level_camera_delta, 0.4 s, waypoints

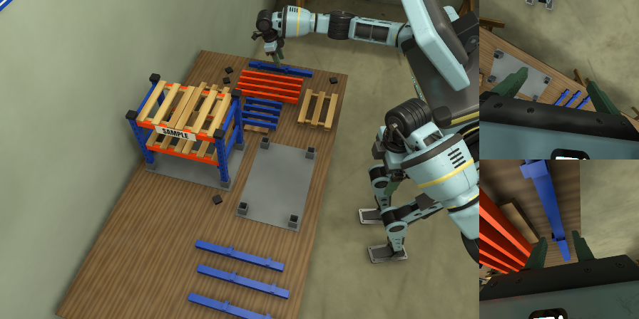R 134 1141 1345, 34 94 -10, 29 0 96, 46. L 338 831 535, 1 100 0, 4 0 -100, 110. Base. Camera 1198, -4 82 57, 100 4 0

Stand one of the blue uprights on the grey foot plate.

R497541500500500500500 B500500500
